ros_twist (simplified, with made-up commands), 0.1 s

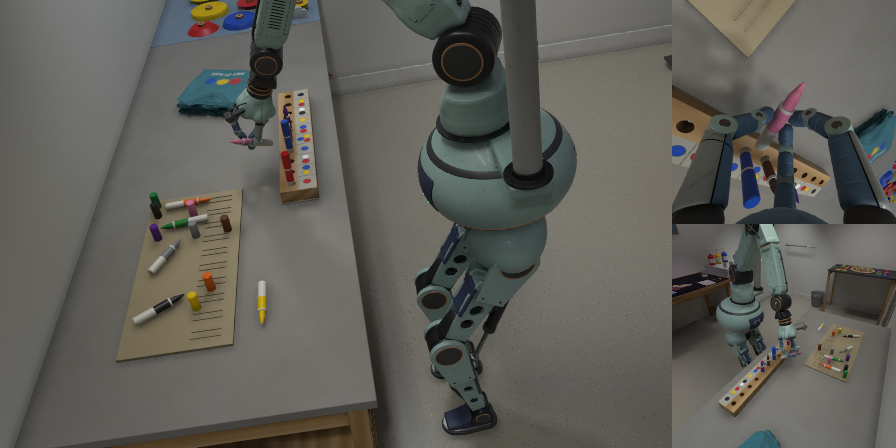R 480 -209 888, 36 -19 -91, 24 -93 28, 14, tips 0 -21 147, 12 7 144, -8 7 145. Base. Camera 226 1161 1720, 4 -77 -64, -99 5 -13

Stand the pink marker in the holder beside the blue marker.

twist: {linear: {x: -0.094, y: 0.008, z: 0.126}, angular: {x: 0.33, y: -1.11, z: 0.14}}
gripper: {position: 0.000}
thumb: {thumb_x: 0.000, thumb_y: 0.000, thumb_z: 0.000}
index: {index_x: 0.000, index_y: 0.000, index_z: 0.000}
middle: {middle_x: 0.000, middle_y: 0.000, middle_z: 0.000}
cmd_vel: {linear: {x: 0.000, y: 0.000}, angular: {z: 0.00}}
